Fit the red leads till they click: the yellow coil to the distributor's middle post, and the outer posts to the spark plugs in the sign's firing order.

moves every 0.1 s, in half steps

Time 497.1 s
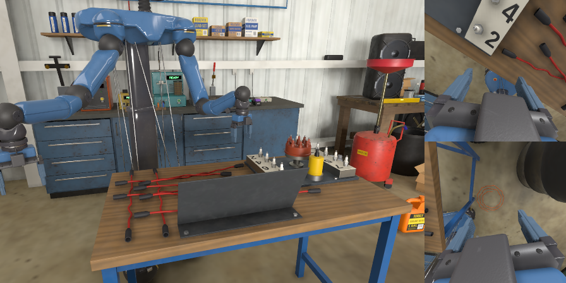C517 R350600431500600500423500437094e363538510 L535601563500600500423500437094e486567621

L500500500500500500460
L503512490497506495460
L507532475493518488460
L508546463491528481500
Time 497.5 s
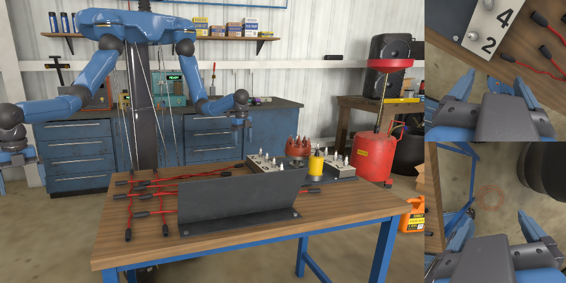C517 R350600431500600500423500437094e363538510 L536605559506600497417503444077e485568621

L508550455490536475460
L502542455493540473470
L495530457497544474500
L490518462502546476500
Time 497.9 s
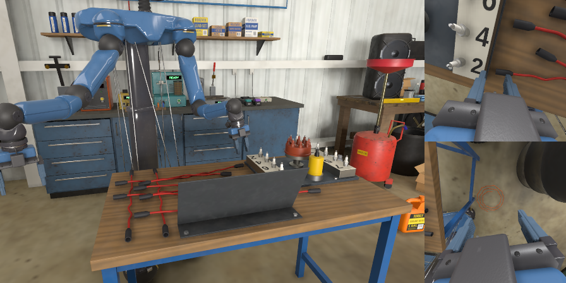C517 R350600431500600500423500437094e363538510 L536614550522597489406518472040e480570622

L484508469508546479500
L478502473513548483500
L475498477516548486500
L473498478519546491500
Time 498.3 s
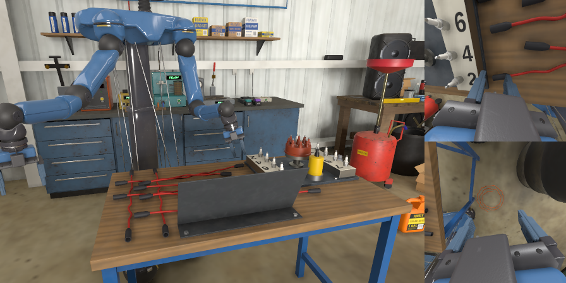C517 R350600431500600500423500437094e363538510 L532614544530595489405531509040e476570620

L472500482522544494500
L472502482524544496500
L472504482526544497500
L474506483527544499500
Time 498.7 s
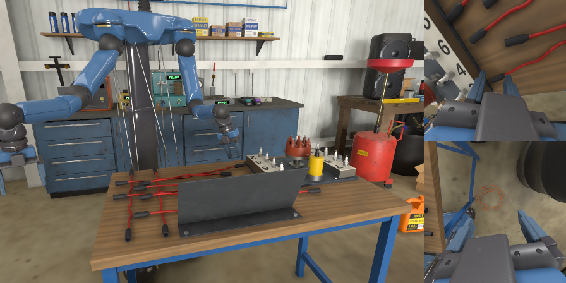C517 R350600431500600500423500437094e363538510 L525615540530595497416528546040e475568615

L476506481527544499500
L477506479525546499500
L477506479525546499500
L480504476525544499500
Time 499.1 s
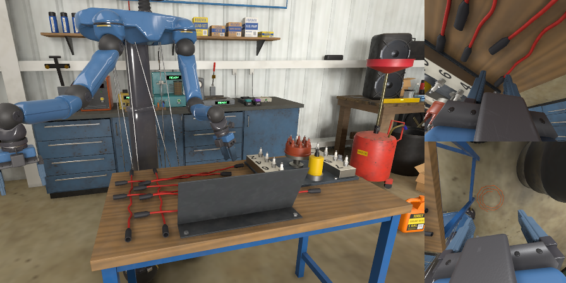C517 R350600431500600500423500437094e363538510 L520617535532595506437516576040e475564608

L482504474523544498500
L483502472522546494500
L483500471521544491500
L486498474517540490500
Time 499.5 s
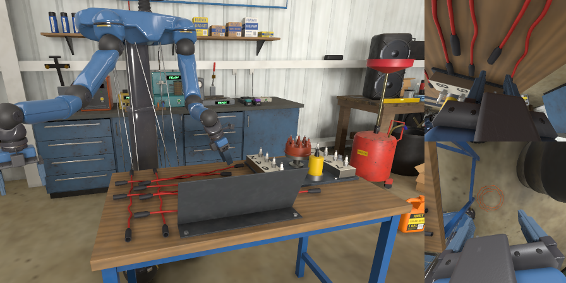C517 R350600431500600500423500437094e363538510 L517617528539591510467504594040e473560600

L490498477513534489500
R499498502 L493500486508522492500
hold
L500500500
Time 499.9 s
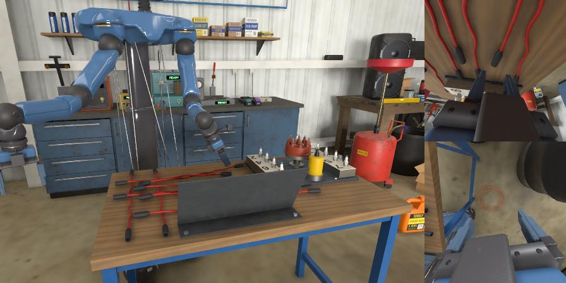C517 R350600431500600500423500437094e363538510 L516617526545589509480500598040e471558598

L500498500500500500500
L500498500500500500491
L500508500500504500500
L500522500500510500500
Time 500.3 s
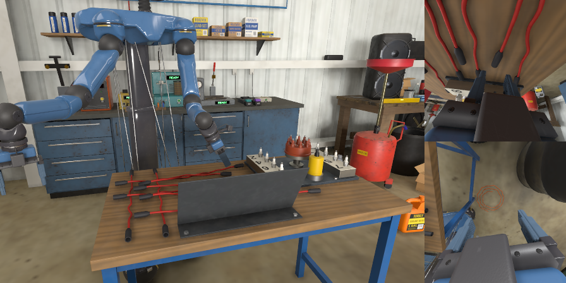C517 R350600431500600500423500437094e363538510 L516618526545589508482500598040e471558598

L500534500500516500500
L500542500499518502500
L500540500499514502500
L500536500
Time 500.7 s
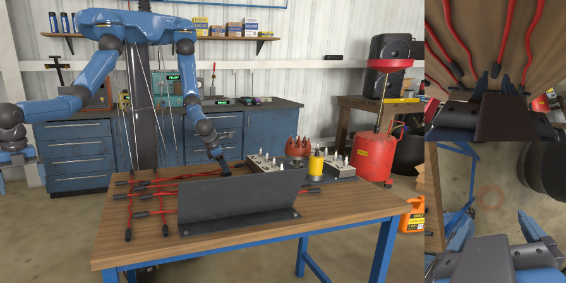C517 R350600432500600500423500437094e363538510 L516627526545589503493500600031e471560600

L498528499498502499500
L498520499
L499514502
hold
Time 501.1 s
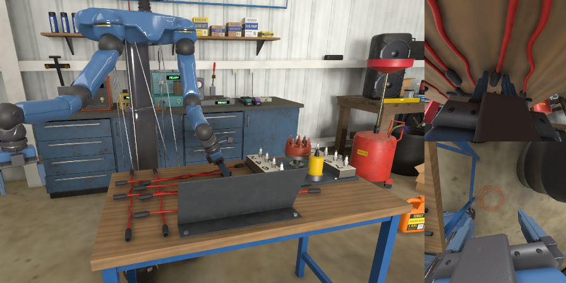C517 R350600431500600500423500437094e363538510 L515631526545589503494500600031e471560600

L500500500
L500498500500500500469
hold
hold
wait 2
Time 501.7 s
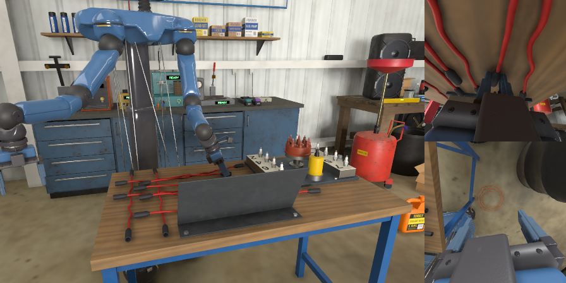C517 R350600431500600500423500437094e363538510 L516631526545589503494500600019e471559600

hold
hold
hold
L499486502
L498472508500496500500
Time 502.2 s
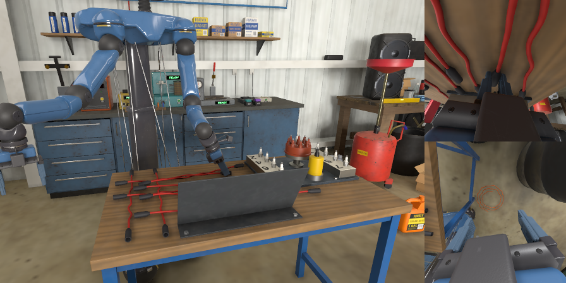C517 R350600431500600500423500437094e363538510 L515629526545589503493500600018e471560600

L493466525500488500500
L488468544500478500500
L482478566502468501500
L477488579502462501500
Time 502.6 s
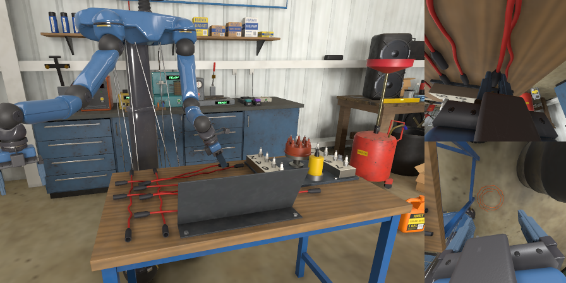C517 R350600431500600500423500437094e363538510 L512623537543589511475500597018e469565607

L472500581501460498500
L469510575501462498500
L474520557502470501500
L484528537501480502500
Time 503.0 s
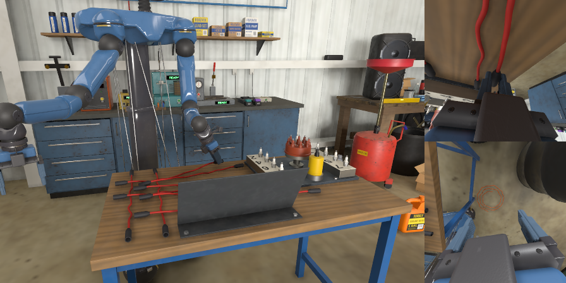C517 R350600432500600500423500437094e363538510 L506626551540589522451500587018e466570616

L493528519502490501500
L498526508500496500512
L499514502
hold
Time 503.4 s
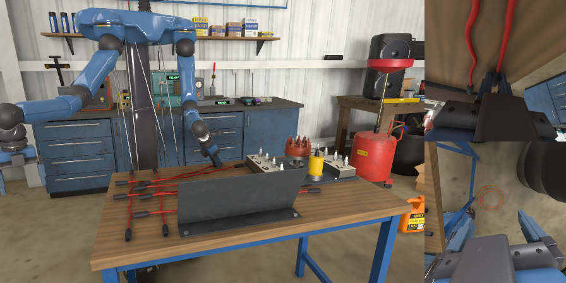C517 R350600431500600500423500437094e363538510 L506631553539589523449500586020e466570617

hold
hold
L500500500
hold
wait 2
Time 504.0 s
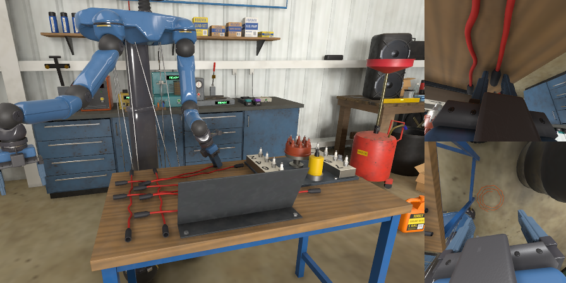C517 R350600431500600500423500437094e363538510 L506631553539589523449500586030e466570617

R505500505499498502460 L500484500
R511502511501494504460 L502468501501500498500
R530506529503484511460 L504460501501502496500
R548512546504476518460 L508460500503504497510
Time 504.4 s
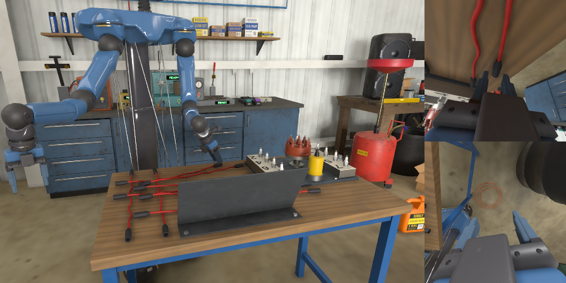C517 R355601436494600501429496430065e366543513 L506624553541588523450500586030e466570617

R566518561504466522467 L515468500503504497500
R576518570504460524500 L521476499503502495500
R582518574504456524500 L525482499504502493500
R580518573504454524500 L528486497504504493500
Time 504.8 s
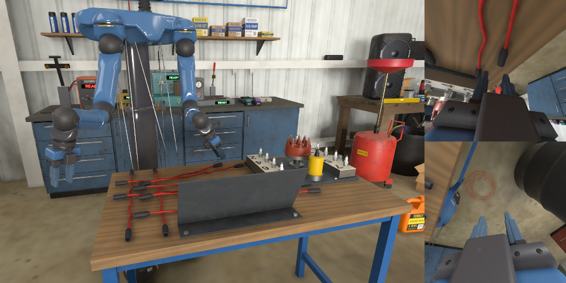C517 R371605451476597498455488412039e378559529 L511619552545586525452500588030e467570616

R580518571502454523500 L528492497502506492500
R581518570500454523500 L530494498502504492500
R579518569500456523500 L532494498503504495500
R579520567500456523500 L532494496503504495500
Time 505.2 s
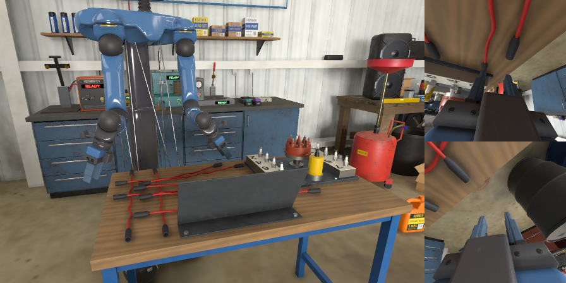C517 R389609466462591487490482402039e386569547 L518618552549583525455500589040e468569615

R582524566501456525500 L532496496504504493500
R582526566501456525500 L532496496502504492500
R582526566501456527500 L532496496502504492500
R579524567503460528500 L532496498503504495500
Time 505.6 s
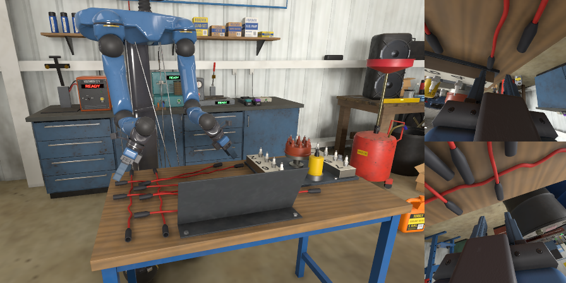C517 R407615481450582473527485405039e390573561 L525617551554580526457500590040e470568613

R579518569506462531500 L532496498503504495500
R577510568507466529500 L530498496502504494500
R566504563507472527500 L526498497502504494500
R552498553507480521500 L521496498502504494500
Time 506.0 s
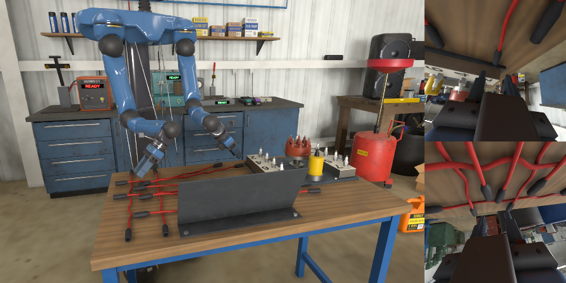C517 R422616495441572463551497414039e394574568 L531617550558577525460500592040e472567611

R530496529503490511500
R508498508 L502498501
hold
R498500499502500499500
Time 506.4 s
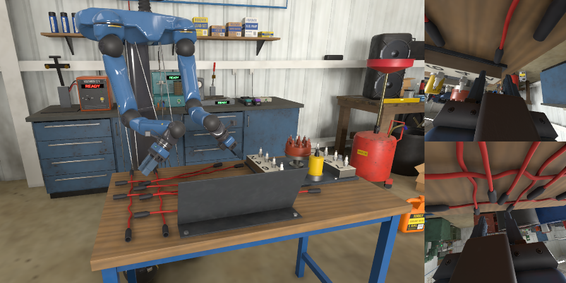C517 R425616498440570462553500415039e396574568 L532616550559577525461500592040e472567611

hold
R500498500 L500500500
hold
hold
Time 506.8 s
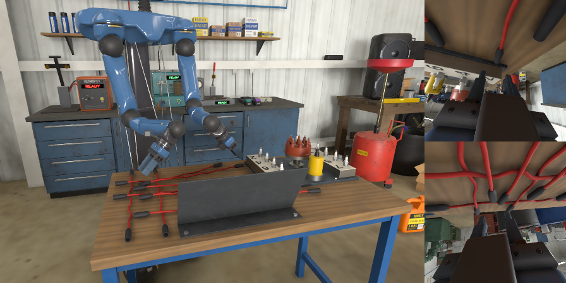C517 R425616498440571463553500415039e396574568 L532616550559577525461500592040e472567611

R502514501500506500484 L500514500500498500491
R504530501498510499500 L499528502
R506538502498512499500 L499540502502498501500
R505542503500512500500 L499544502
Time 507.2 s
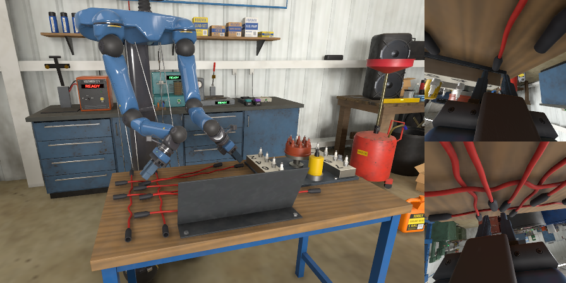C517 R425623498437570467547499412023e399573566 L532623551559576527459500591031e472566610

R503540503 L499540502
R502534501500504500500 L500534500
R500526500 L500524500
R500518500 L499518502
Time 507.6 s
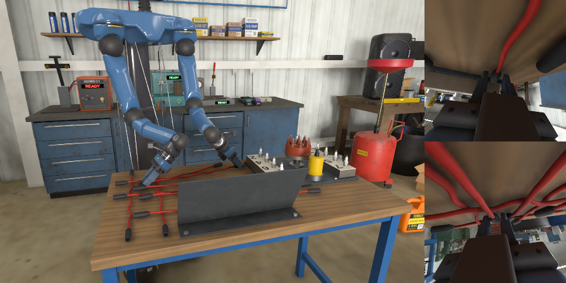C517 R426630498436570469544500410023e401572564 L532630551559576527459500591031e473565608

R499510502 L499510502
hold
hold
R500502500501500498477 L500502500499500502469
hold
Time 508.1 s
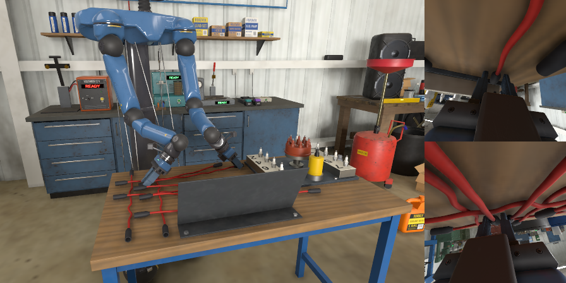C517 R426630498437571468544499410023e401572564 L532631551558577526459500591031e473565608

hold
hold
L500502500
R501502498500500500500
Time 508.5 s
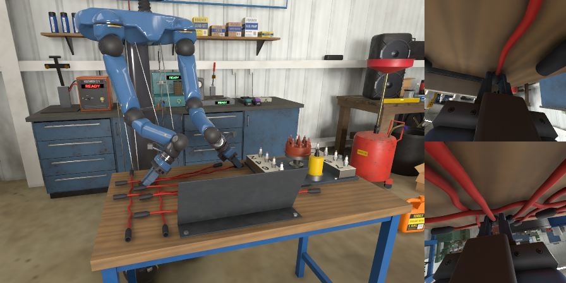C517 R426630499437571469544500410018e401572564 L532630551558577526459500591018e473565608

hold
hold
R502484499 L498484499
R504464499499498498500 L496464499
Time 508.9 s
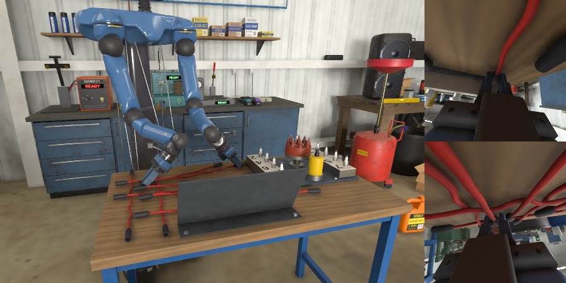C517 R426628498437571469544499410018e401572565 L532628551558577526459500591018e473565609

R508452500495496495500 L498448499496496501500
R514450504492492490500 L498442506491492502500
R530458504489486480500 L502444517484484504500
R548464505485482471500 L508450531476478506500
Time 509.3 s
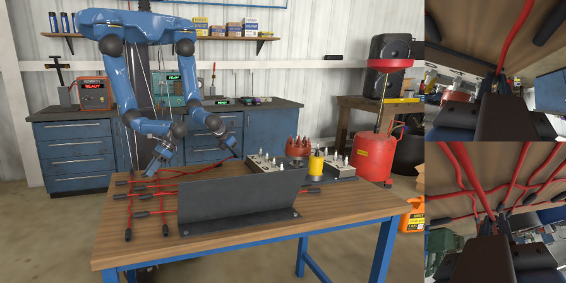C517 R431618499448575459550488414018e397574568 L532616553554581523451507587018e472567613

R574468512485482465500 L517456546469472508500
R594468519488482461500 L526462559466470510500
R610468524494486461500 L532466567468470512500
R617468528498492460500 L534468572468468512500
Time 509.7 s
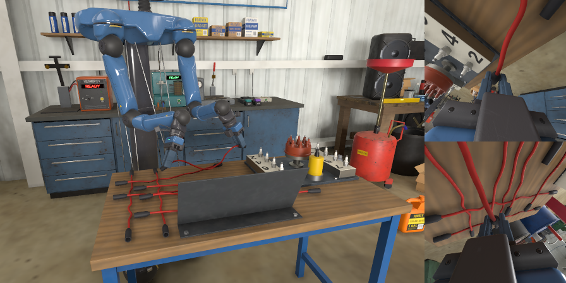C517 R452611503476583449553467422018e396574572 L538608566543589513432523570018e473572625

R620468530503496459500 L535470576466468510500
R617468534507498460500 L537472578467470508500
R617466534509498459500 L537472578469472508500
R617466534509500459500 L537470576468470510500
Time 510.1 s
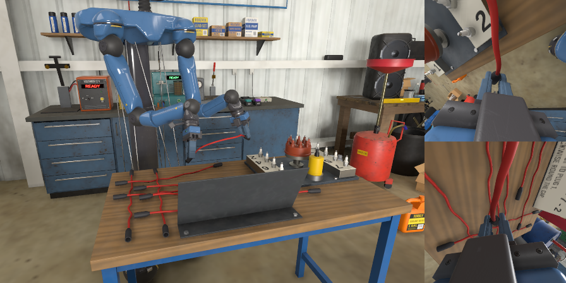C517 R478604511503588453542456421018e405572571 L546602583536593498417532545018e473575637

R617466536511500459500 L537470576468470510500
R617464534509498459500 L538472574469470508500
R616464531507496460500 L538472573471472509500
R610466530506494462500 L537474568471474509500
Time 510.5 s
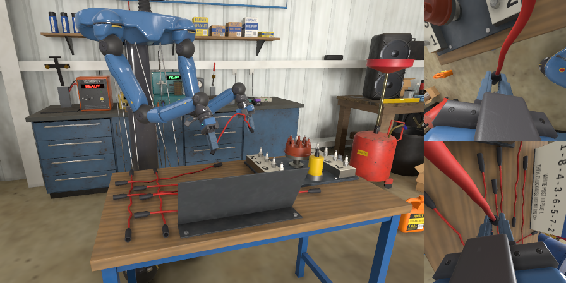C517 R504596518530586459529450418018e414568570 L554595600531594483407534518018e473576644

R595468526503492466500 L534476559475476508500
R575474522502492471500 L527480547482480505500
R540486513500494484500 L514488526489490501500
R512496501
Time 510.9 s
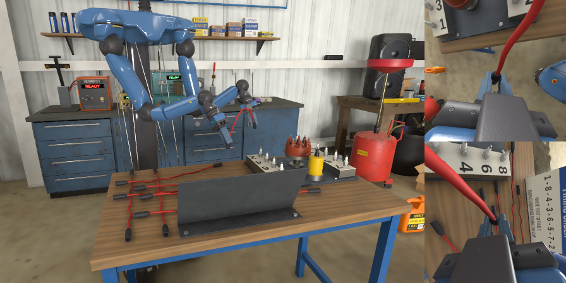C517 R518592522546580461524447419018e418566570 L559592608530592475405532503018e475576647

L498500499500500500500
hold
hold
hold
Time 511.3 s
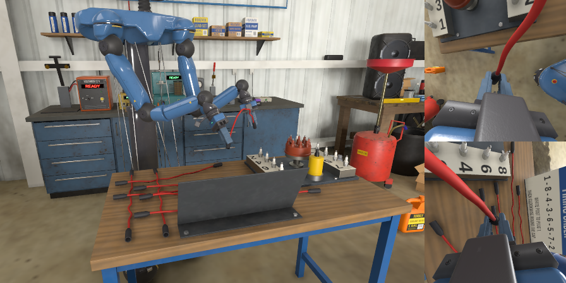C517 R518592522546580461524447419018e418566570 L558592608530592475405532503018e475576647

B501501500
B505504499
B511508497
B517513496
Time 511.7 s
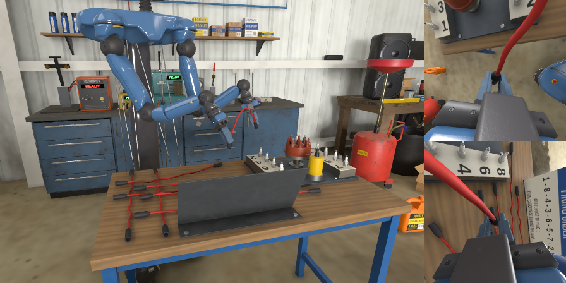C517 R520592521546580461524447419018e420566569 L561592606531592475405532503018e477576646

L507504498 B521517495
B526520494
B529522493
B532524493
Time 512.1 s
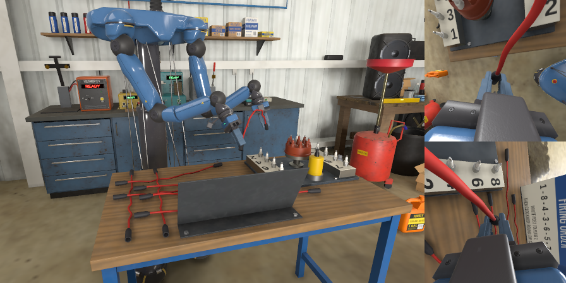C517 R533592515545580460522447418018e432566566 L576592600530592474405532505018e491576641

B534526492
B535527492
B535526492
B534526492
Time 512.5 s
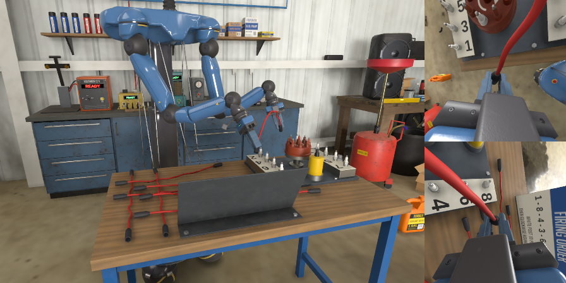C517 R549592507544580459520447418018e449566560 L594592591529592474406532508018e510576635

B532525493
B529523493
B526520494
B522517495
